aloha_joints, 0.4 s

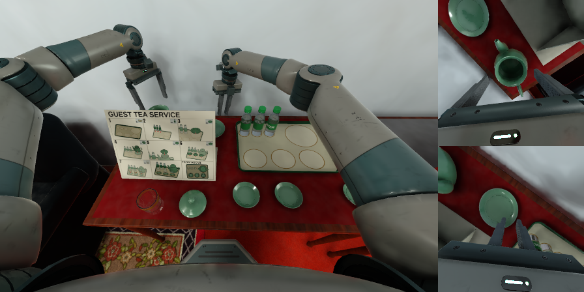R joints 91 6 -96 49 -79 82 18, 770 -37 110, -3 15 -99, 40 -91 -15, 30. L joints 96 35 -93 64 -85 92 -92, 754 296 189, 0 0 -100, -85 53 0, 128. Torso joints 650. Base. Head 0 50. Camera 134 -25 593, 64 1 -77, 0 -100 -2
[1.681, 0.603, -1.622, 1.122, -1.482, 1.608, -1.608, 1.00, 1.587, 0.113, -1.680, 0.848, -1.371, 1.431, 0.307, 0.23, 0.650, 0.000, 0.000, 0.000, -0.001, 0.872]

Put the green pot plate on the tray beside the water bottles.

[1.681, 0.604, -1.622, 1.123, -1.482, 1.608, -1.607, 1.00, 1.537, 0.090, -1.696, 0.800, -1.378, 1.396, 0.422, 0.23, 0.650, 0.000, 0.000, 0.000, -0.002, 0.872]
